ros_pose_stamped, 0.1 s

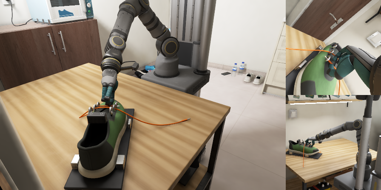R 601 148 896, 33 17 -93, 75 55 37, 5, tips 14 27 91, 15 52 92, 6 36 62. Base. Camera 893 537 1193, -66 -57 -48, -64 77 -4
pose: {position: {x: 0.6011, y: 0.1478, z: 0.8961}, orientation: {x: 0.450, y: 0.873, z: 0.153, w: 0.112}}
gripper: {position: 0.0050}
thumb: {thumb_x: 0.0142, thumb_y: 0.0267, thumb_z: 0.0906}
index: {index_x: 0.0148, index_y: 0.0525, index_z: 0.0917}
middle: {middle_x: 0.0057, middle_y: 0.0361, middle_z: 0.0618}
base: {forward: 0.0000, left: 0.0000, turn_left: 0.000}

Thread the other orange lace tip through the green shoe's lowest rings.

pose: {position: {x: 0.6050, y: 0.1485, z: 0.8906}, orientation: {x: 0.453, y: 0.876, z: 0.151, w: 0.071}}
thumb: {thumb_x: 0.0141, thumb_y: 0.0268, thumb_z: 0.0906}
index: {index_x: 0.0148, index_y: 0.0525, index_z: 0.0916}
middle: {middle_x: 0.0057, middle_y: 0.0365, middle_z: 0.0615}
base: {forward: 0.0000, left: 0.0002, turn_left: 0.000}
